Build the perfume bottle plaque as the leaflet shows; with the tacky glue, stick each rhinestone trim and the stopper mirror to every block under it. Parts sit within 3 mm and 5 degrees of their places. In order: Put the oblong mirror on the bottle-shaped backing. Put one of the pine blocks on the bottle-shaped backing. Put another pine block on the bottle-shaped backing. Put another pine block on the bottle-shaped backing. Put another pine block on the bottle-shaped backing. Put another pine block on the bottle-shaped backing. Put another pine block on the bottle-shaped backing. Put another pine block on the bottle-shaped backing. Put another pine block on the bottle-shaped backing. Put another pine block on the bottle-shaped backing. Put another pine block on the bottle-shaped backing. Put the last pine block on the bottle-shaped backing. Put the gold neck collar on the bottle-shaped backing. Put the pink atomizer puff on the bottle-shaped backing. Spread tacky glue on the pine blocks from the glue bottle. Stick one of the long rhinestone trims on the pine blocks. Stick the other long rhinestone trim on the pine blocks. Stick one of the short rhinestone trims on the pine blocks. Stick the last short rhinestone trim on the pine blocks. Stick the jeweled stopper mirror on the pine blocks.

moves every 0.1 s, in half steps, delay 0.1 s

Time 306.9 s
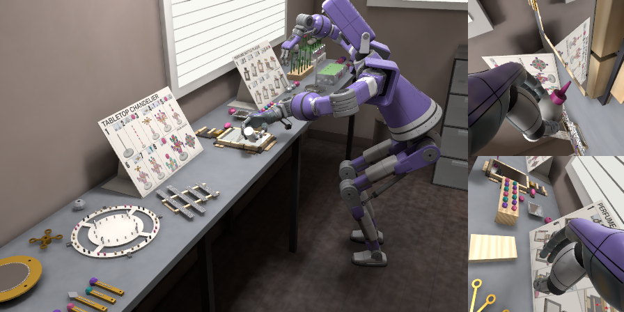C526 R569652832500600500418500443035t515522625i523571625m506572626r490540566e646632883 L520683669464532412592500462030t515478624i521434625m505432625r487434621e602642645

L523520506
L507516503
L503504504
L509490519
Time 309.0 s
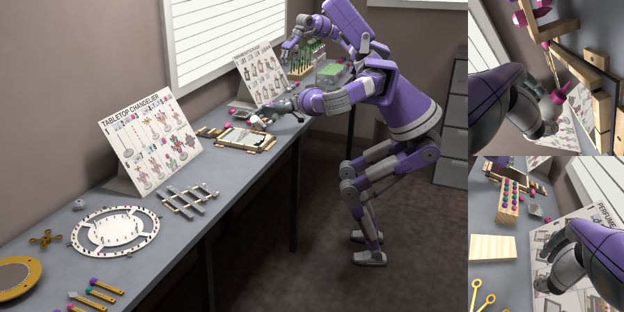C526 R569652832500600500418500443035t515522625i523571625m506572626r490540566e646632883 L523684699438533429575500434030t515478624i521434625m505432625r488434621e594642650

L498504502500502500500
L491490506500508500500
L478480514500518500500e509484494
L460484525500532500500
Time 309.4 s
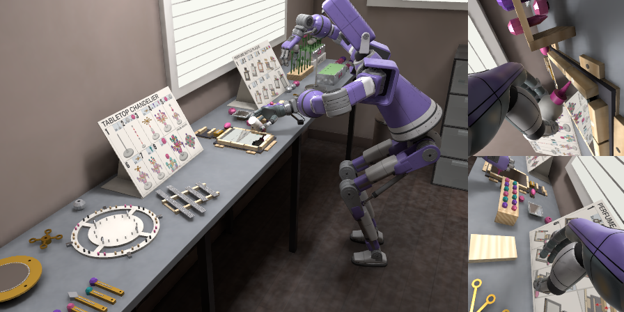C526 R569652832500600500418500443035t515522625i523571625m506572626r490540566e646632883 L521684700434533433571500430030t515478624i521434625m505432625r488434621e595641650

L443494534500544500500t499472492i499516495m500508498r501504499
L443500532500546500500
L452502527500540500500
L471510517502526500500
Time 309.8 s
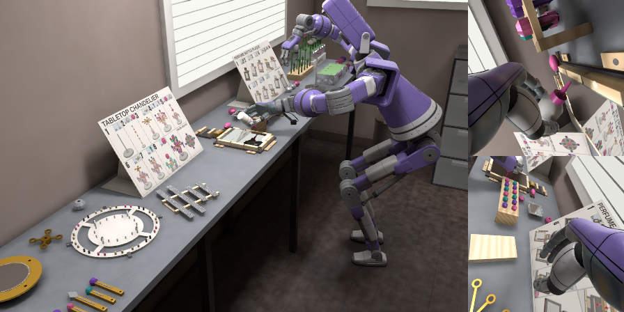C526 R569653832500600500418500443035t515522625i523571625m506572626r490540566e646632883 L509683708417533455548500412030t515478624i520434625m504432625r488433621e597640648

L487518508
L496514503
L496504503
L483488509
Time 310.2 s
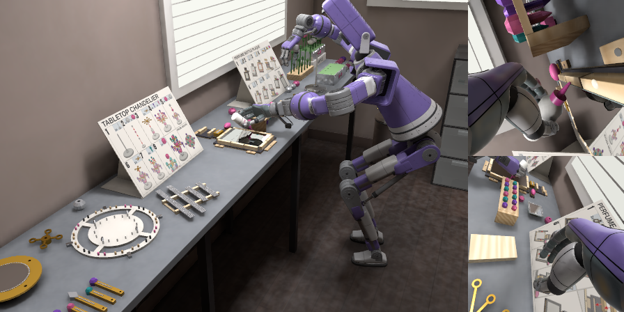C526 R569653832500600500418500443035t515522625i523571625m506572626r490540566e646632883 L506685710414533462541500409030t515478624i520434625m504432626r488433621e596641649

L464480516
L446484526e458484536
L438496531e451484545
L456510524e464500535
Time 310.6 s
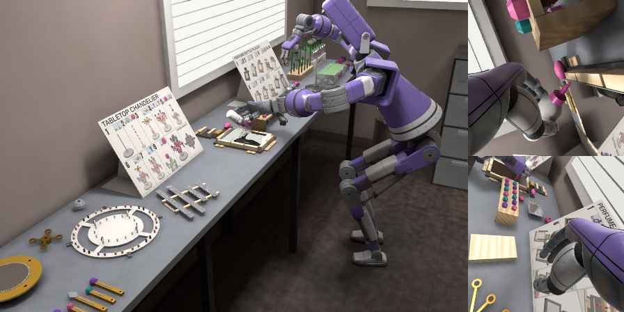C526 R569652832500600500418500443035t515522625i523571625m506572626r490540566e646632883 L495683715414533462541500409030t515478624i520434625m504432626r488433621e588639655

L480518512
L496516503
L498502498
L483490495500498500500
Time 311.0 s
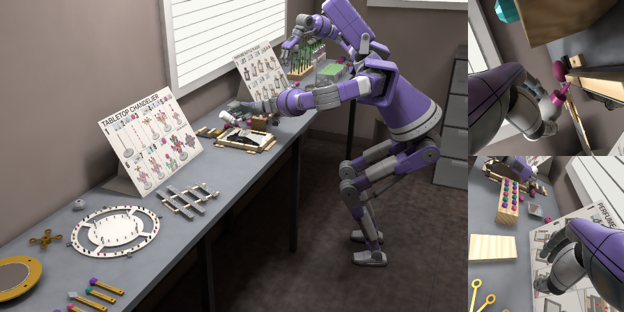C526 R569652832500600500418500443035t515522625i523571625m506572626r490540566e646632883 L492685717414533462541500409030t515478624i520434625m504432626r488433621e586640658

L463480488500496500500
L446484481500492500500
L437496477500490500500
L454510484
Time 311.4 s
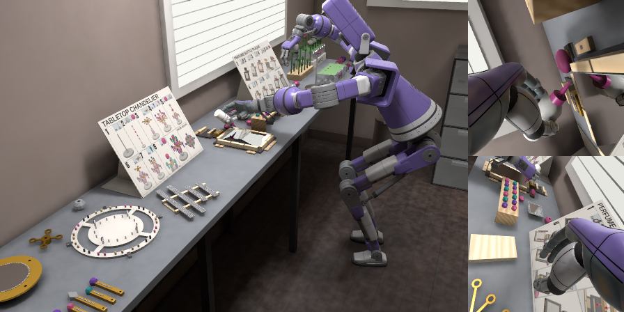C526 R569652832500600500418500443035t515522625i523571625m506572626r490540566e646632883 L483682713416533458545500411030t515478624i520434625m504432626r488433621e582639662

L481520493500498500500
L496514499500498500500
L500506500
hold
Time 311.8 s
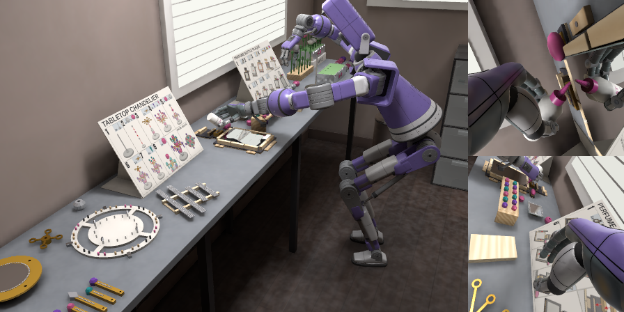C526 R569652832500600500418500443035t515522625i523571625m506572626r490540566e646632883 L479685712417533456547500412030t515478624i520434625m504432626r488433621e581641664

hold
L504482497e504484497
L511464494t501472491m500508497r500504499e512474488
L534452484e529470468
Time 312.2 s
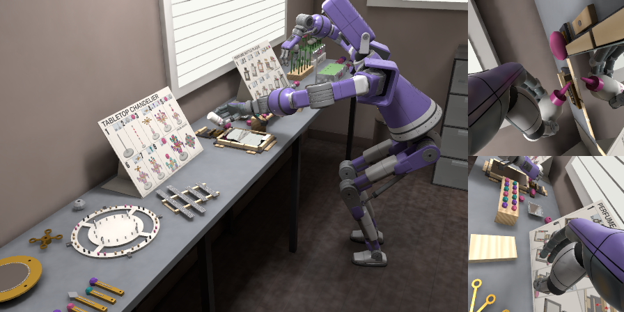C526 R569652832500600500418500443035t515522625i523571625m506572626r490540566e646632883 L480681711417533456547500412030t515478624i520434625m504432625r488433621e582638662

L558454471502498498500e546472451
L575462462508488488500
L584474459514478477500
L586488460519472470500e548494461
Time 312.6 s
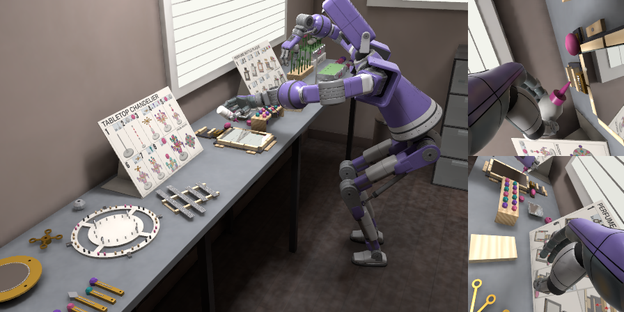C526 R569653832500600500418500443035t515522625i523571625m506572626r490540566e646631883 L495674704423542452554501416030t515478624i520434625m504432625r488433621e593633652

L590494460520470466500
L592496459520468466500
L588492460521470468500e543512470
L577494464519474470500e539512477
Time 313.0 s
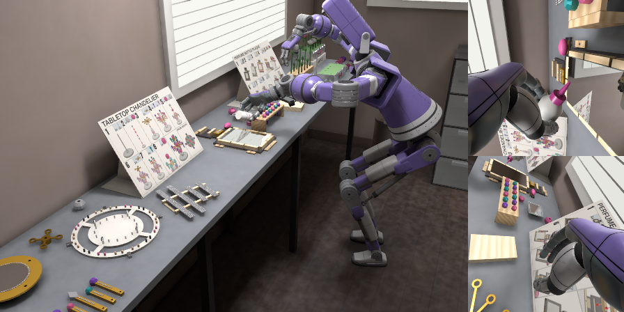C526 R569652832500600500418500443035t515522625i523571625m506572626r490540566e646632883 L516673695448566446571499429030t515478624i520434625m504432625r488433621e603634645

L562498471516478475500e529508483
L536498484508486486500
L513500494
L502500500500498498500
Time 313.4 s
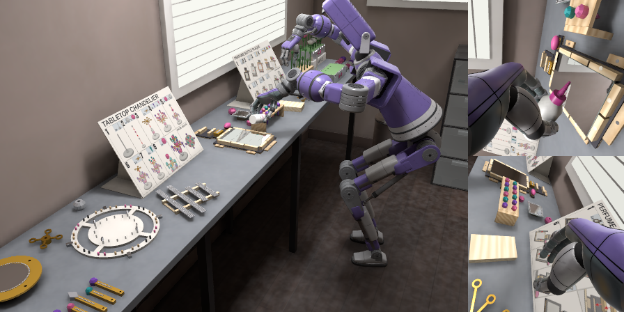C526 R569653832500600500418500443035t515522625i523571625m506572626r490540566e646632883 L525673691461575446577495437030t515478624i520434625m504432625r488433621e608635642

hold
L496500503498502502500
L481506520492514514500
L464514539484526527500
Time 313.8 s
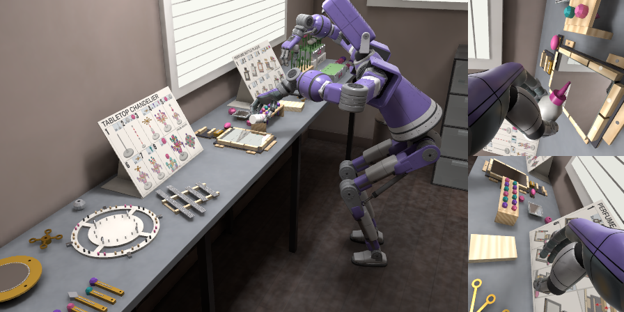C526 R569652832500600500418500443035t515522625i523571625m506572626r490540566e646632883 L523674693456572446575497434030t515478624i520434625m504432625r488433621e606636643

L456520548480534534500
L453522553476540537500
L452520551476540539500
L452522549478540536500
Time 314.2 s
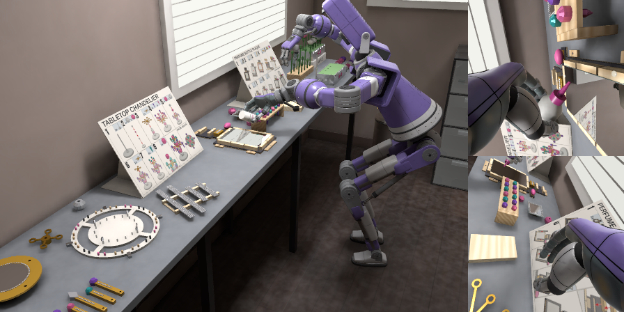C526 R569652832500600500418500443035t515522625i523571625m506572626r490540566e646632883 L511677704426547452554501416030t515478624i520434625m504432625r488433621e601639645

L464530537483530527500
L478538524489518518500
L492536512495510509500
L498528502e496508503
